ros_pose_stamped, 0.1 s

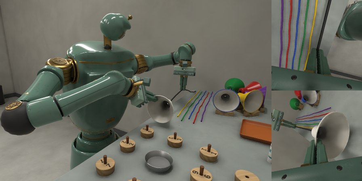R 459 22 120, 13 89 -43, 63 -41 -66, 4. L 407 331 104, 4 -12 -99, -96 -27 -1, 5. Camera 903 -511 331, -70 67 -25, 69 72 1
right_pose: {position: {x: 0.4585, y: 0.0219, z: 0.1204}, orientation: {x: -0.808, y: -0.251, z: -0.231, w: 0.481}}
right_gripper: {position: 0.0039}
left_pose: {position: {x: 0.4073, y: 0.3306, z: 0.1041}, orientation: {x: 0.796, y: -0.602, z: 0.052, w: 0.033}}
left_gripper: {position: 0.0047}

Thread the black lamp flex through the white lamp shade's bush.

right_pose: {position: {x: 0.4587, y: 0.0217, z: 0.1205}, orientation: {x: -0.807, y: -0.251, z: -0.232, w: 0.481}}
right_gripper: {position: 0.0000}
left_pose: {position: {x: 0.4115, y: 0.3177, z: 0.1014}, orientation: {x: 0.796, y: -0.601, z: 0.059, w: 0.040}}
left_gripper: {position: 0.0001}
